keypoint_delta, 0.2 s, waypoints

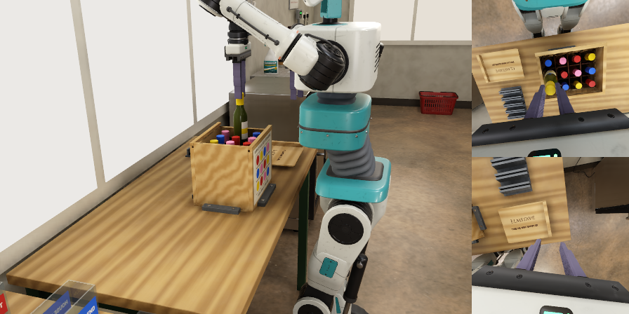R 245 373 1792, 0 100 0, 59 0 81, 50. L 6 289 1436, 0 100 1, -30 1 -95, 26. Base. Camera 614, -1 34 94, 100 3 0

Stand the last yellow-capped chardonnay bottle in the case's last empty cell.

R500500500 L501532500507500524491501474 B500500500
